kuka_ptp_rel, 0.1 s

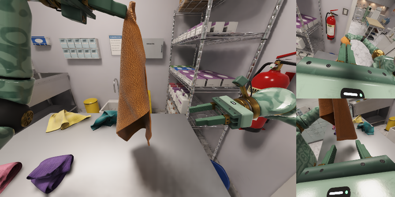R joints 93 69 -64 112 -49 60 -73, 504 -158 1057, 9 96 -26, 100 -9 1, 59. L joints 112 19 -22 80 139 -106 -156, 515 59 1327, 7 -96 -26, -100 -8 0, 3. Torso joints 180. Base. Head 0 25. Camera 234 0 1244, 91 0 -42, 0 -100 0

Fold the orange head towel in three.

L: GRIP(1.3)
